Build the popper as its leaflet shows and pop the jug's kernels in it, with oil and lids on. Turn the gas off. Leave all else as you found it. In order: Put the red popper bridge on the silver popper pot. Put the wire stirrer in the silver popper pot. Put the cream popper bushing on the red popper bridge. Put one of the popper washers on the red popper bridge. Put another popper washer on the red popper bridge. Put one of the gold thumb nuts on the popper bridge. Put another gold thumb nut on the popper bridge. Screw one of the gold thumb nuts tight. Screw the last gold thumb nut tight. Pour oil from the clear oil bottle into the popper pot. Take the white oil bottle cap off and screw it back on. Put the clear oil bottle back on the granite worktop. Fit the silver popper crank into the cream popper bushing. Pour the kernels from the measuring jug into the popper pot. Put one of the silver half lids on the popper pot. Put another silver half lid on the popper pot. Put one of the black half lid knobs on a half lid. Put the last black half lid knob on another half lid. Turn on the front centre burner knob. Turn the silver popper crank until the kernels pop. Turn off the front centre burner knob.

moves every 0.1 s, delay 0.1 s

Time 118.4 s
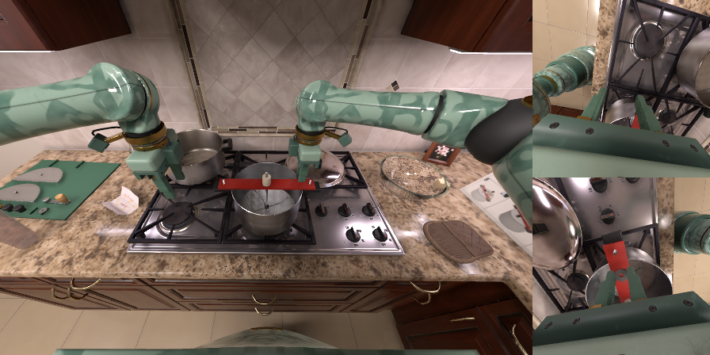C545 R523598343500600500499500400022e583537303 L440587322501600501501499600051e379534283 E500545

hold
hold
hold
R500499499 L500500500
hold
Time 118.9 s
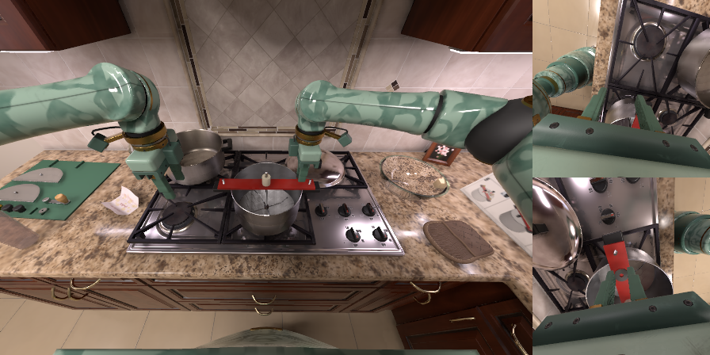C545 R523598343500600500499500400022e582537303 L440587322500600500501500600051e379534283 E500545

hold
hold
R509500500
R518502501
R521505501
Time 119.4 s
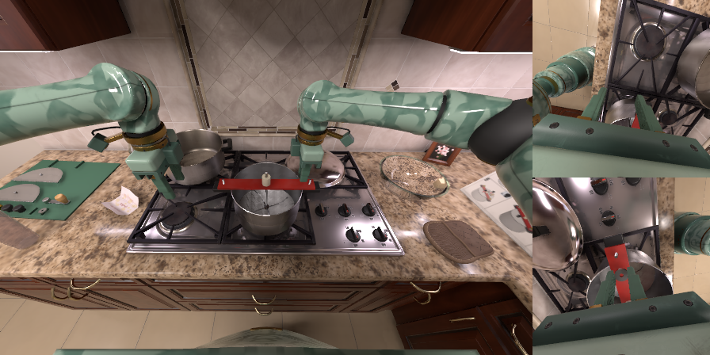C545 R527599343500600500499500400022e585537302 L440587322500600500501500600051e379534283 E500545

R518507501
R510507501
R503507500
R500506500
R500505499
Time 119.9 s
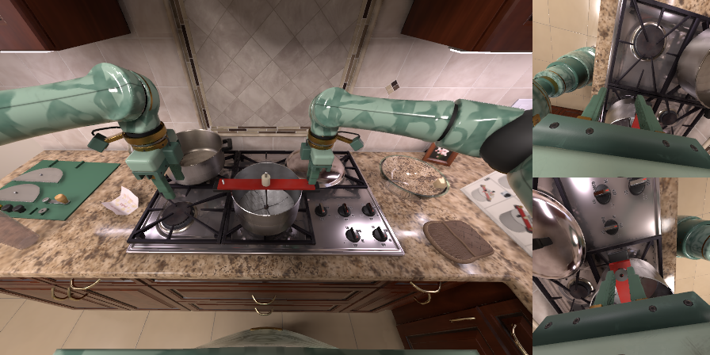C545 R531602344500600500499500400022e589540301 L440587322500600500501500600051e379534283 E500545

hold
hold
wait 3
R501500500
hold
hold
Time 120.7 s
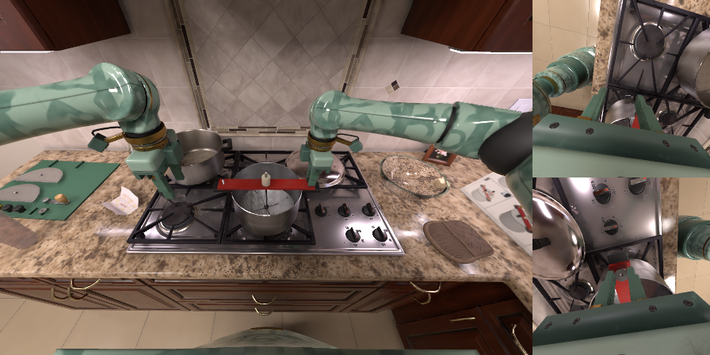C545 R531603344500600500499500400022e589540301 L440587322500600500501500600051e379534283 E500545

hold
R500502500
R500505500
R500506500
R500505499
R500503499
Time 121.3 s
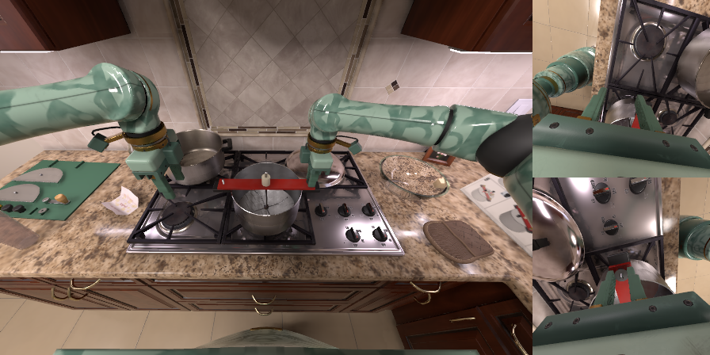C545 R531605344500600500499500400022e589542301 L440587322500600500501500600051e379534283 E500545

R501501500500500500522
hold
hold
hold
R500497499
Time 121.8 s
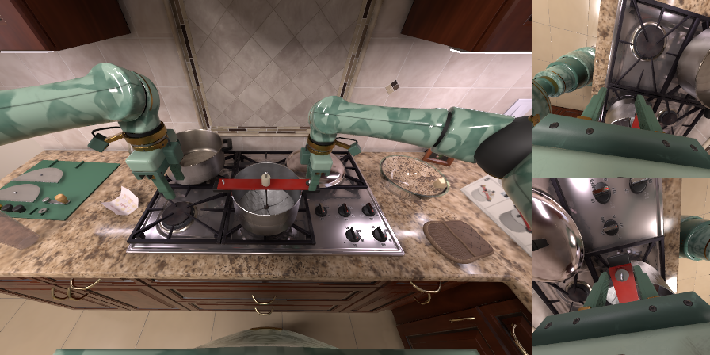C545 R532606344500600500499500400044e589542301 L440587322500600500501500600051e379534283 E500545

R500484498
R503472496
R513473486
R524481475
R532490467
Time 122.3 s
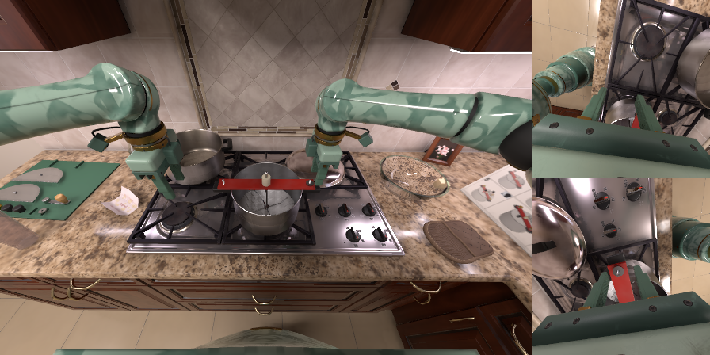C545 R537595338500600501499501400044e596536297 L440587322500600500501500600051e379534283 E500545

R535497463
R536500462
R534500464499499500500
R521500477
R508500490
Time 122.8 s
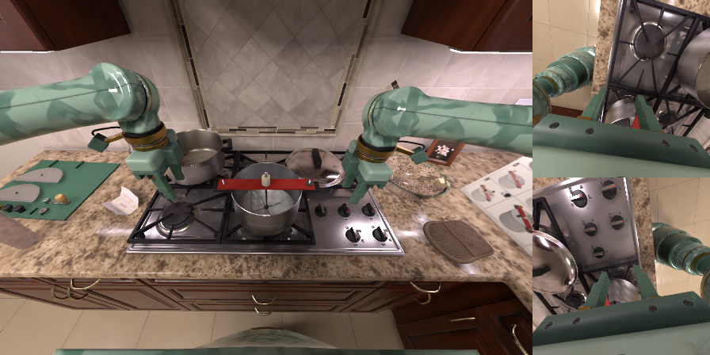C545 R553595322499600501500501400044e613536282 L440587322500600500501500600051e379534283 E500545

L499500500
hold
hold
hold
B500501500
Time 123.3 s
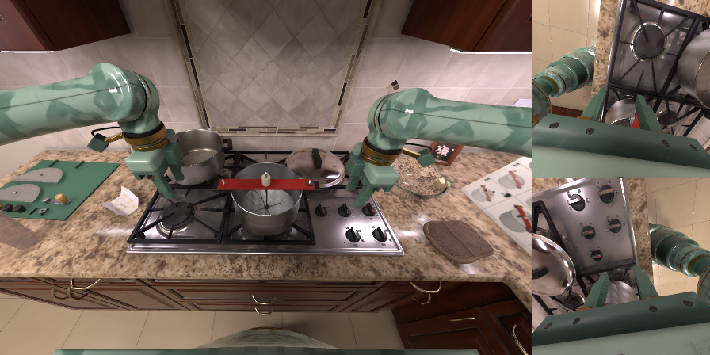C545 R553595321500600500500500400044e614535282 L440587322500600500501500600051e379534283 E500545

B500505500
R499500500 B500511500
B501518500
B501524500
B501529500
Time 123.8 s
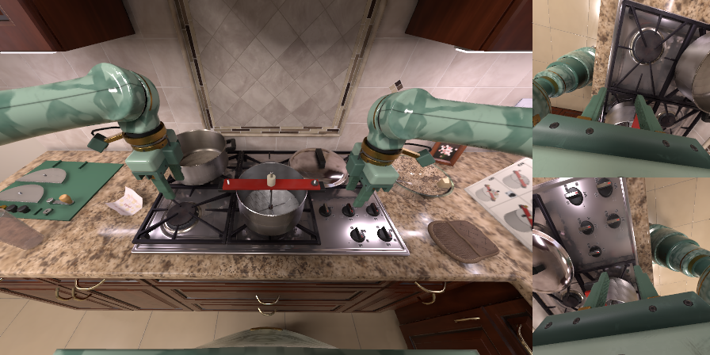C545 R553595321500600500500500400044e614536282 L440587322500600500501500600051e379534283 E500545

B501534499
B501539499
B501544500
B501548500
B501551499
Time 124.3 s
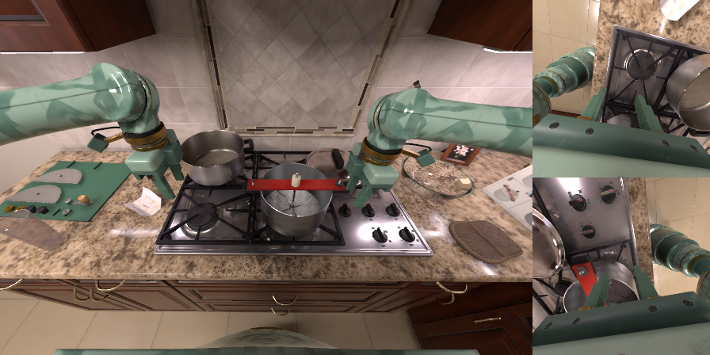C545 R553595321500600500500500400044e614536282 L440587322500600500501500600051e379534283 E500545

B502555499
B502557499
B501559500
B501559500
B502561499
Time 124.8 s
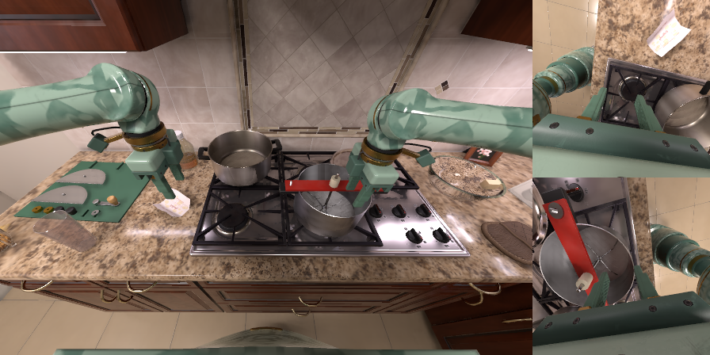C545 R553595321500600500500500400044e614536282 L440587322500600500501500600051e379534283 E500545

B502560499
B502559500
B501557500
B501555499
B502553499
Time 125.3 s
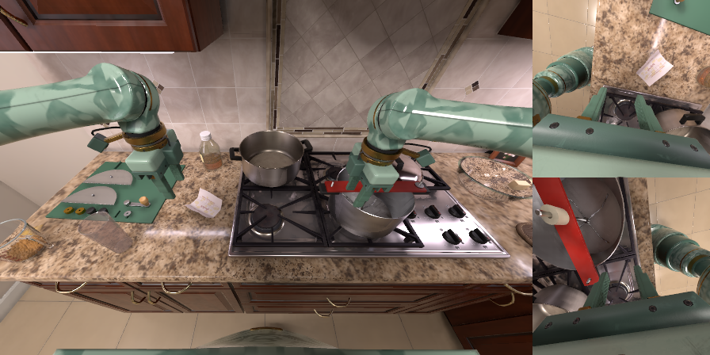C545 R553595321500600500500500400044e614536282 L440587322500600500501500600051e379534283 E500545

B502548500
B501545500
B501541499
B501536499
B501531500
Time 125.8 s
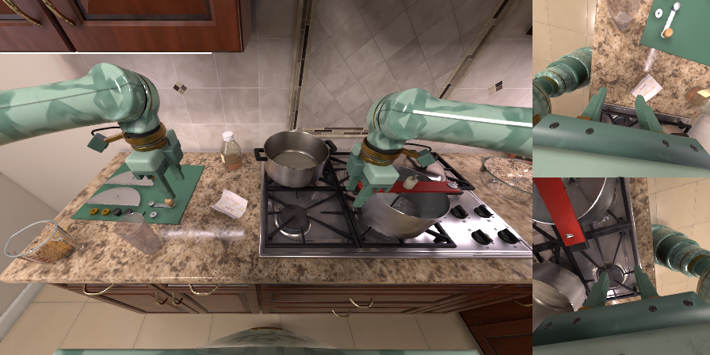C545 R553595321500600500500500400044e614536282 L440587322500600500501500600051e379534283 E500545

B501525500
B500519500
B500513500
B500507500
hold
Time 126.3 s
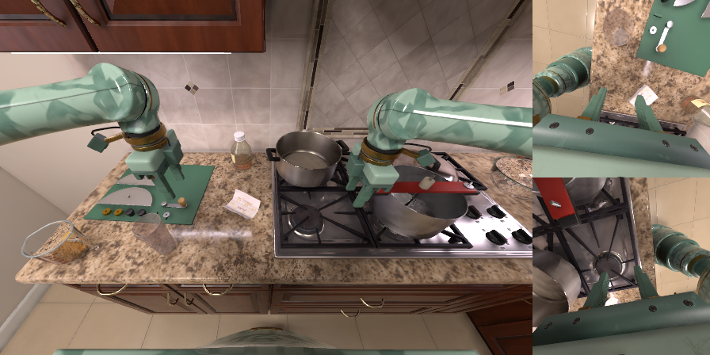C545 R553595321500600500500500400044e614536282 L440587322500600500501500600051e379534283 E500545

hold
hold
hold
hold
L488515508500490500500
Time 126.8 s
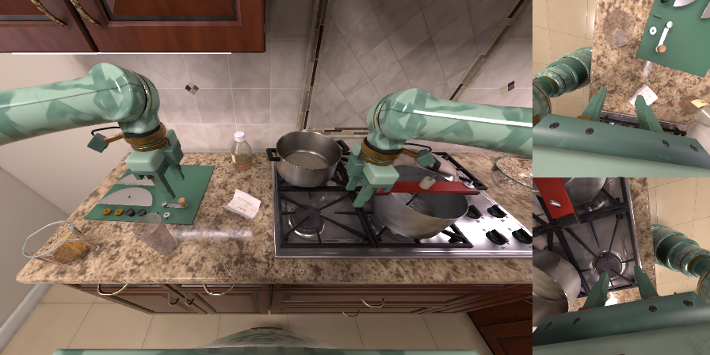C545 R553595321500600500500500400044e614536282 L440587322500600500501500600051e379534283 E500545

L477531516500481500503
L471538520500477500500
L471537520500476500500
L471537520500476500500
L472537520501476500503
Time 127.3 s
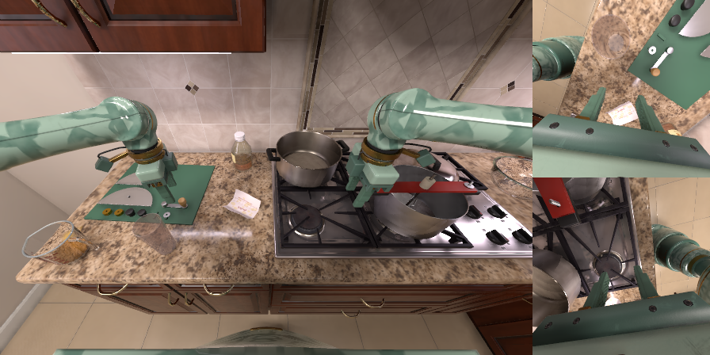C545 R553595321500600500500500400044e614536282 L426605331500600499462501593054e376543280 E500545

L471537520501476500500
L471537520501476500500
L471537520501476500500
L471537520501476500503
L471537520501476500500
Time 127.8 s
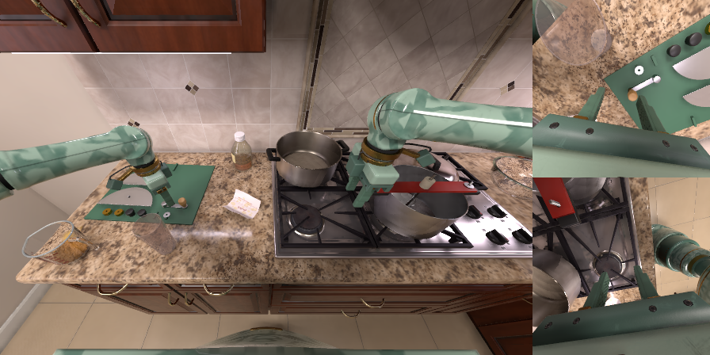C545 R553595321500600500500500400044e614536282 L411625342500600499426501567060e377552281 E500545

L473535520501478500500
L480526515501486501500
L488516509
L495506504
L499501501
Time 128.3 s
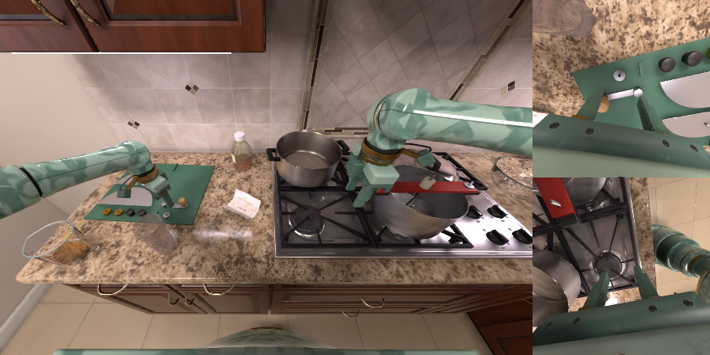C545 R553595321500600500500500400044e614536282 L402638348500600500414500550060e381558284 E500545

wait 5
L500499500
hold
hold
hold
L500500488500500499476
L499503478
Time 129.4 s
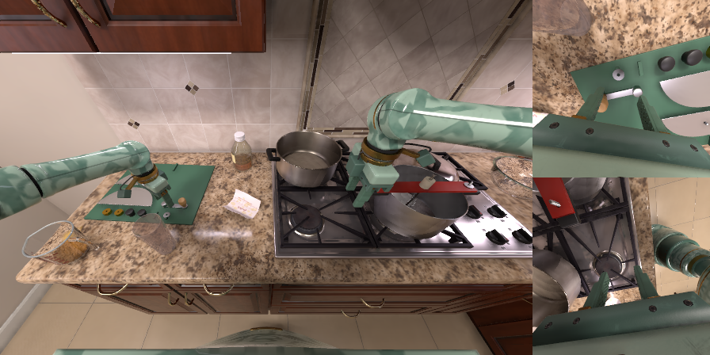C545 R553595321500600500500500400044e614536282 L402637348500600500414500551060e379558282 E500545

L499512482
L499521493
L501526499
L500525500
L500516500
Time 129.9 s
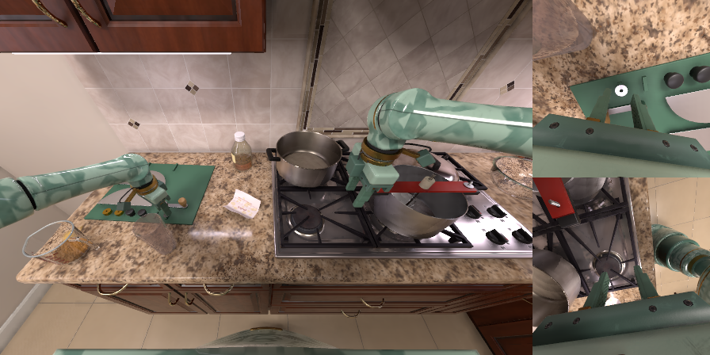C545 R553595321500600500500500400044e614536282 L402647342501600500414501551036e379563280 E500545

L500507499
L500502499
hold
L500500500
L500500500500500500464
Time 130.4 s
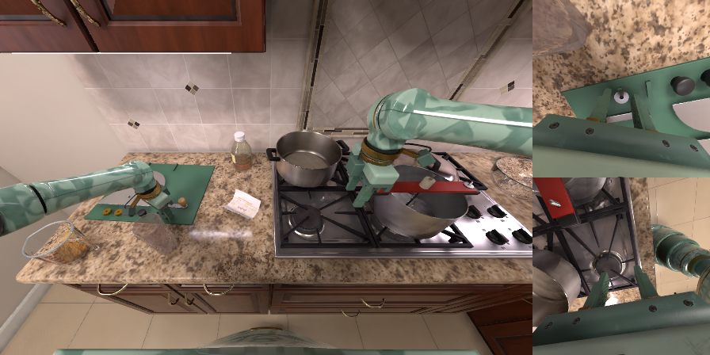C545 R553595321500600500500500400044e614536282 L401650342501600500414500551036e380564281 E500545

hold
hold
hold
L500498500e500495502
L500490500
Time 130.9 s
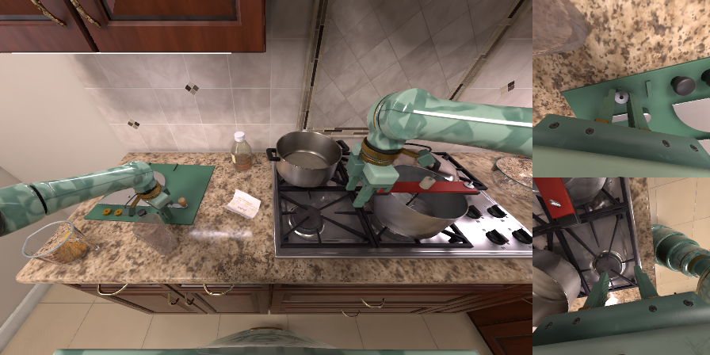C545 R553595321500600500500500400044e614536282 L402650342501600500414501551021e380563281 E500545

L500480499
L500470499
L500463499
L500459499
L503456498499502500500
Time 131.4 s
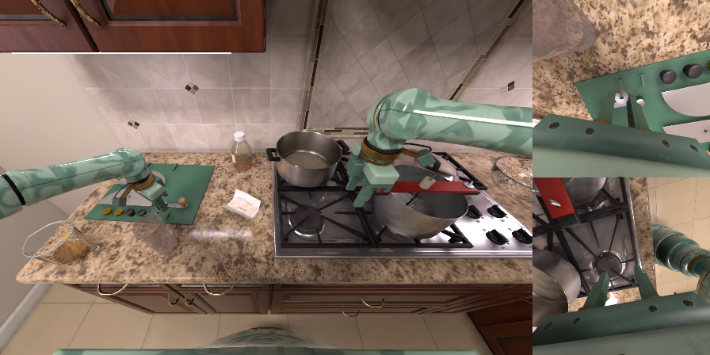C545 R553595321500600500500500400044e614535282 L402634342501600501414500550021e376555279 E500545

L509456494499507500500
L518457490499513500500
L528461484500521500500
L536467480500528500500
L540471478499531500500
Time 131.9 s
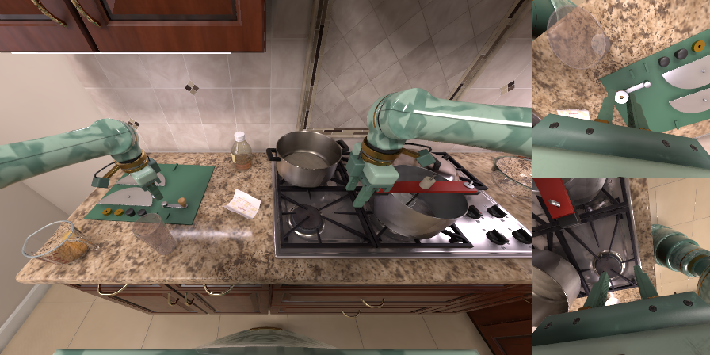C545 R553595321500600500500500400044e614535282 L413613336501600501432500573021e373547276 E500545

L541473477499532500500
L541474477499532500500
L541474478500532500500
L541474478500532500500
L538476479499530500500
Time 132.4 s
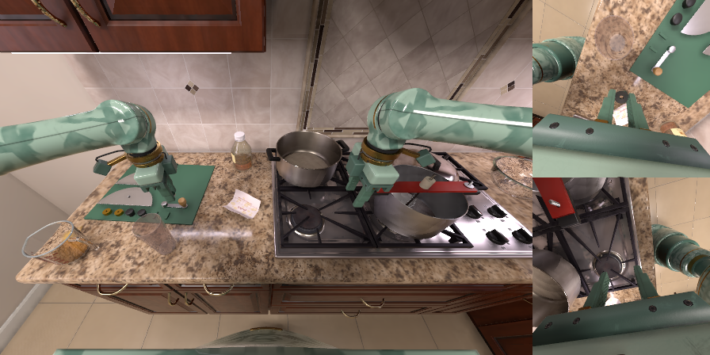C545 R553595321500600500500500400044e614535282 L434599325500600501484499599021e376542281 E500545

L525484486499519500500
hold
hold
hold
hold
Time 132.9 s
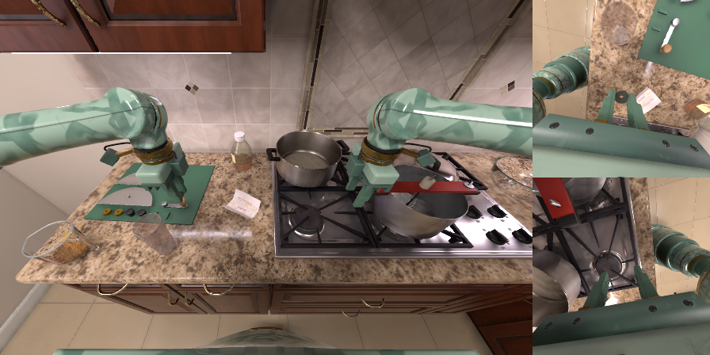C545 R553595321500600500500500400044e614535282 L440595322501600500500500600021e379540283 E500545

hold
B500497500
B500493500
B500487500
B499481501
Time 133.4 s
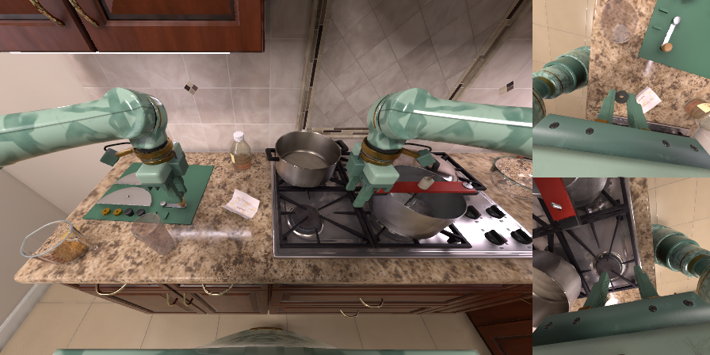C545 R553595321500600500500500400044e615535282 L441595322501600500500500600021e380540283 E500545

B499476501
B499470501
B499465501
B499461501
B499458501
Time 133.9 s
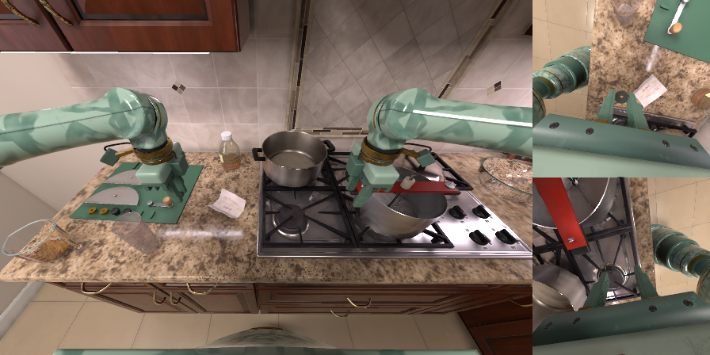C545 R553595321500600500500500400044e614535282 L440595322501600500500500600021e379540283 E500545

B499454502
B499450502
B498447501
B498444501
B499443502
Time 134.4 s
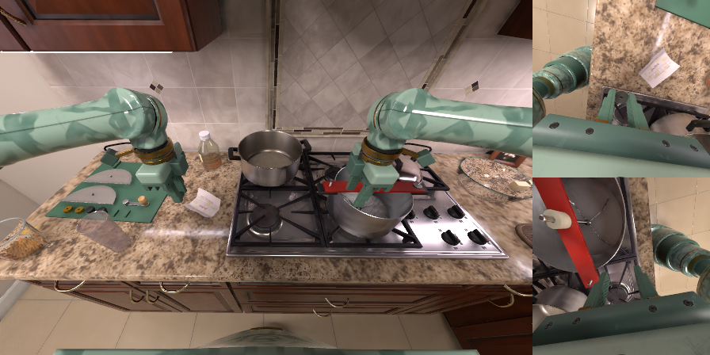C545 R553595321500600500500500400044e614535282 L440595322501600500500500600021e379540283 E500545

B499442502
B498442502
B498442502
B498442502
B498443501
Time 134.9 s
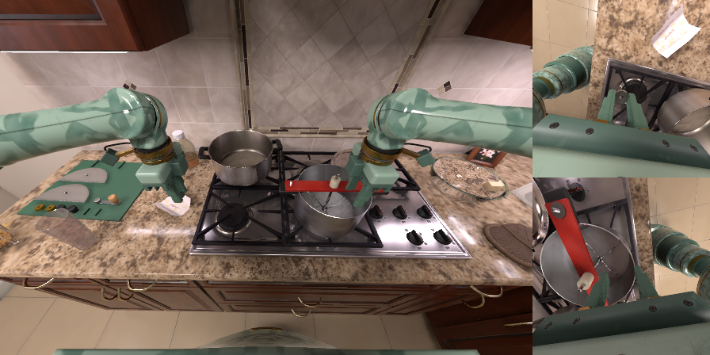C545 R553595321500600500500500400044e614536282 L440595322501600500500500600021e379540284 E500545

B499445501
B499447501
B499449502
B499453502
B498457501
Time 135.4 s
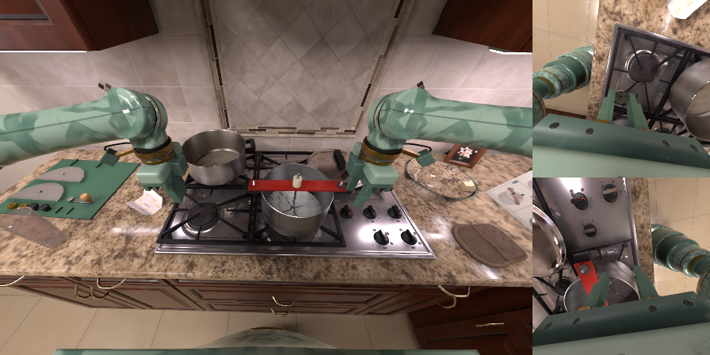C545 R553595321500600500500500400044e613535282 L440595322500600500500500600021e378540283 E500545

B498461501
B499465501
B500469501
B500475501
B499481501
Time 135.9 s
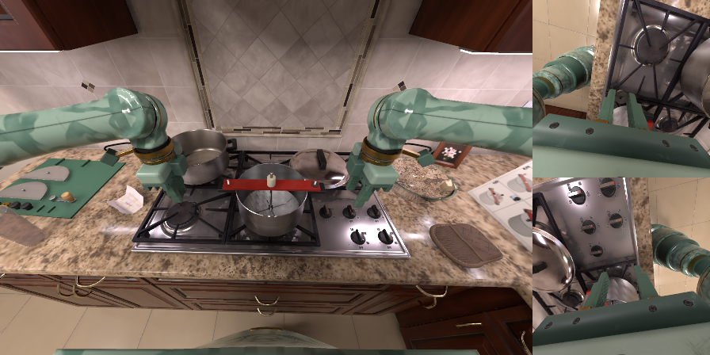C545 R553595321499600500500500400044e613535282 L440595322500600500500500600021e378540283 E500545

B499486500
B500491500
hold
hold
hold
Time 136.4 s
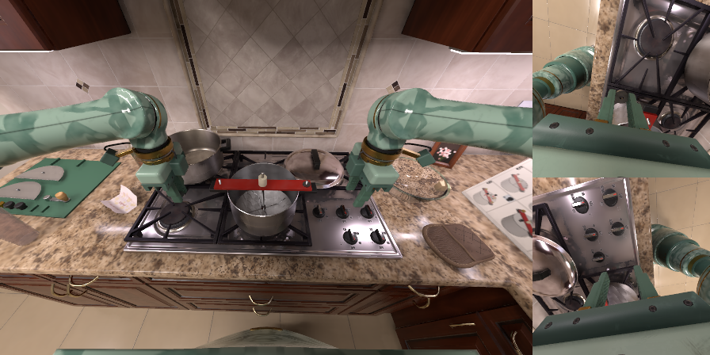C545 R553595321500600500500500400044e614535282 L440595322500600500500500600021e379540283 E500545

hold
hold
hold
hold
hold
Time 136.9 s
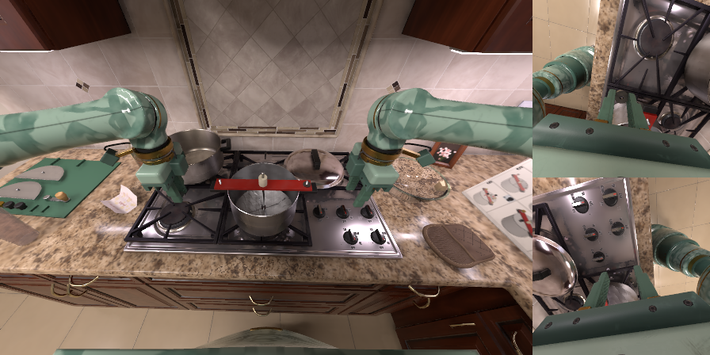C545 R553595321500600500500500400044e614535282 L440595322501600500500500600021e379540283 E500545

hold
hold
L515502513
L529504526500501500500
L536505532
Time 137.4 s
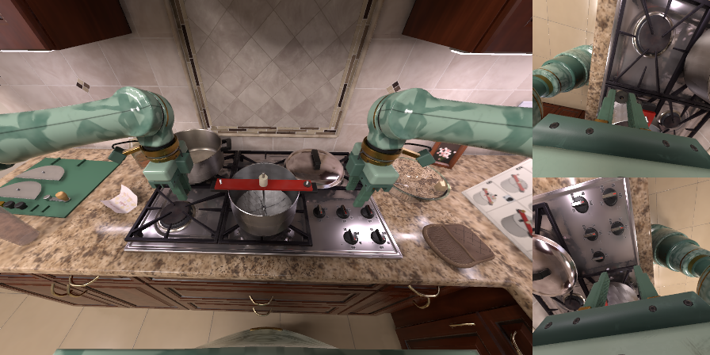C545 R553595321500600500500500400044e614535282 L446596327500600499501501600021e385540289 E500545

L537505532501501500500
L536505530501502500500
L534504529
L526503522
L516502514
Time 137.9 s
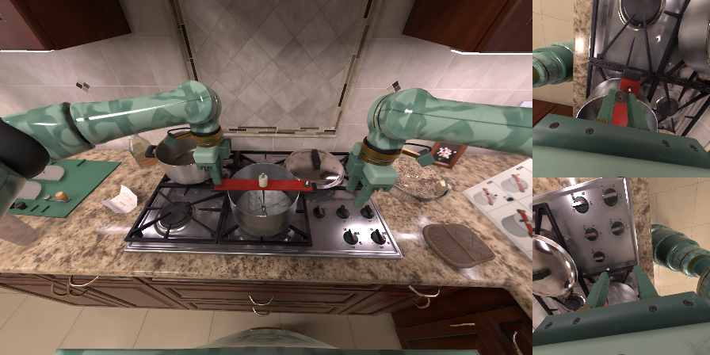C545 R553595321500600500500500400044e614535282 L464599342500600499503501600021e404542301 E500545

L507500506
hold
hold
L500500500
L499500500
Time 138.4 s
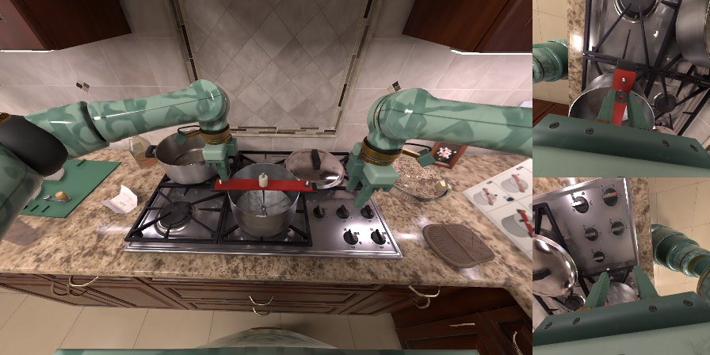C545 R553595321500600500500500400044e614535282 L465599344500600500503500600021e406543302 E500545

L494500500
L488501499
L488506499
L491510500
L496509500
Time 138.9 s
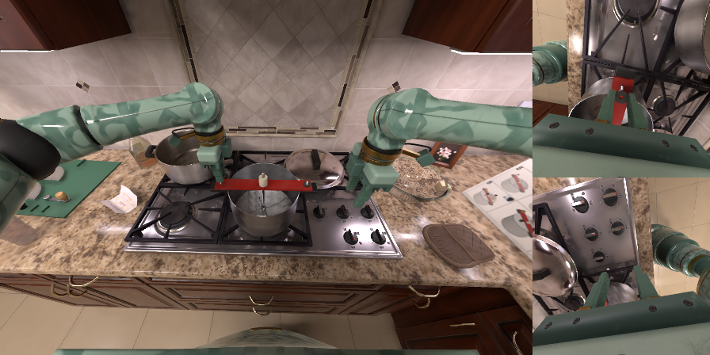C545 R553595321500600500500500400044e614536282 L461601344500600500503500600021e403544301 E500545

L499506500
L500505499
L500505499
hold
L500501500
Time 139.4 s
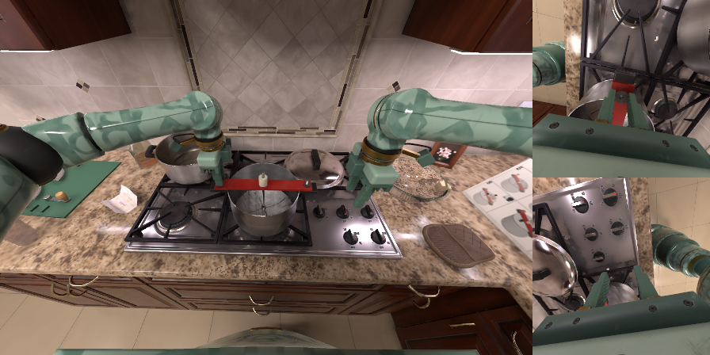C545 R553595321500600500500500400044e614536282 L461604344500600500503500600021e403546301 E500545

hold
hold
L500503500
L500507500
L500506500
L500502500500500500523
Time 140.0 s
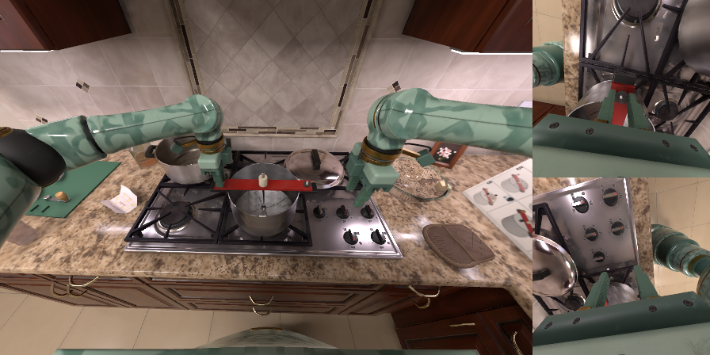C545 R553595321500600500500500400044e614535282 L461606344500600500503500600021e403547301 E500545

hold
hold
hold
L500497499
L499484498
L497472496
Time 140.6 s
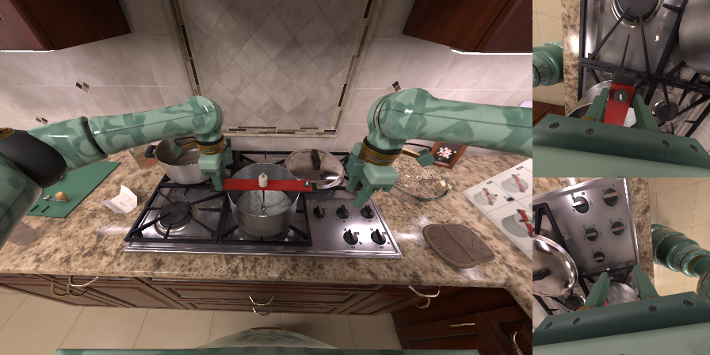C545 R553595321500600500500500400044e614535282 L461605344500600499503500600044e403546301 E500545

L488472486
L479480474
L470490465500499500500
L467497461
L466500460
